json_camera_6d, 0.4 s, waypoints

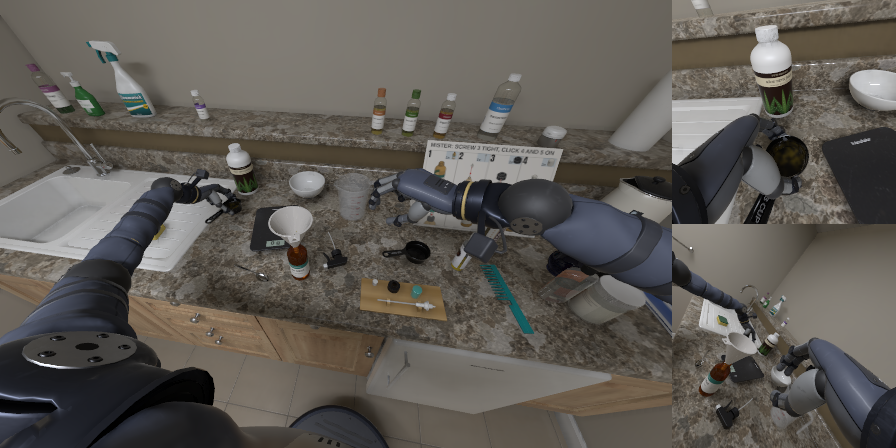R 95 -25 446, -42 35 84, -65 -76 -1, 30, tips 15 24 124, 24 69 125, 6 69 125, -10 41 66, -21 39 59. L -386 -68 831, 49 54 68, 20 69 -70, 57, tips 15 -10 124, 24 -83 125, 6 -82 125, -11 -43 56, -22 -42 51. Base. Head 19 45. Camera 1516, 0 -71 -71
{"right": {"position": [0.095, -0.025, 0.446], "rotation": [-0.638, 0.547, -0.543, -0.648, -0.762, -0.006], "gripper": 0.030, "thumb": [0.015, 0.024, 0.124], "index": [0.024, 0.069, 0.125], "middle": [0.006, 0.069, 0.125], "ring": [-0.010, 0.041, 0.066], "little": [-0.021, 0.039, 0.059]}, "left": {"position": [-0.386, -0.068, 0.831], "rotation": [0.846, -0.481, -0.229, 0.204, 0.689, -0.696], "gripper": 0.057, "thumb": [0.015, -0.010, 0.124], "index": [0.024, -0.083, 0.125], "middle": [0.006, -0.082, 0.125], "ring": [-0.011, -0.043, 0.056], "little": [-0.022, -0.042, 0.051]}, "base": [0.000, 0.000, 0.000], "head": [0.338, 0.784]}

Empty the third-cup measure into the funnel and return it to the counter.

{"right": {"position": [0.096, -0.025, 0.445], "rotation": [-0.638, 0.547, -0.543, -0.648, -0.762, -0.006], "gripper": 0.030, "thumb": [0.015, 0.024, 0.124], "index": [0.024, 0.069, 0.125], "middle": [0.006, 0.069, 0.125], "ring": [-0.010, 0.041, 0.066], "little": [-0.021, 0.039, 0.059]}, "left": {"position": [-0.386, -0.068, 0.832], "rotation": [0.848, -0.479, -0.227, 0.204, 0.690, -0.694], "gripper": 0.042, "thumb": [0.016, -0.029, 0.122], "index": [0.023, -0.075, 0.125], "middle": [0.006, -0.073, 0.123], "ring": [-0.011, -0.043, 0.056], "little": [-0.022, -0.041, 0.052]}, "base": [0.000, 0.000, 0.000], "head": [0.336, 0.784]}
